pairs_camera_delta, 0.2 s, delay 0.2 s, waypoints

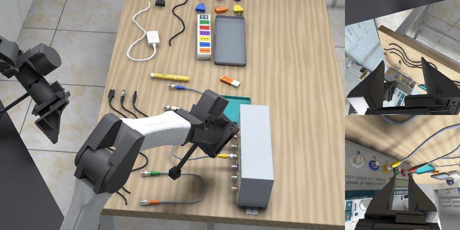R 110 88 1493, 44 12 89, -64 -65 41, 26. L -312 54 1501, 56 79 27, -15 -22 96, 75. Camera 1210, 2 -70 -71

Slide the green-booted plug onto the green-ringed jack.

R: position x=-20 y=+35 z=-35 rotation rx=-5.4 ry=-18.4 rz=-23.5 | L: position x=+0 y=+0 z=+0
